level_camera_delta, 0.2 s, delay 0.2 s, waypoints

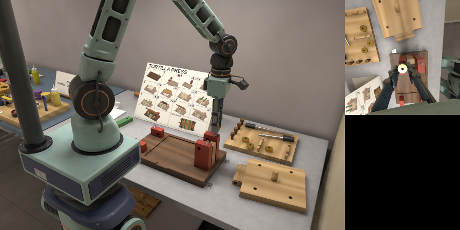R 154 473 854, 0 100 0, -37 0 -93, 28. Base. Camera 1500, 0 45 89, 100 0 0

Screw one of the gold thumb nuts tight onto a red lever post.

R500500500500500500473 B500500500
